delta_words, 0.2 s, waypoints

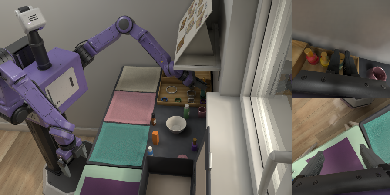R -355 940 689, 0 100 0, 49 0 87, 94. L 247 975 1190, 83 56 -7, -8 0 -100, 15. Base. Camera 1829, -5 66 75, 100 7 0

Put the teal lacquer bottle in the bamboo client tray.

R right 0 L right 4 down 2 tipaway 0 close 2 B500500500
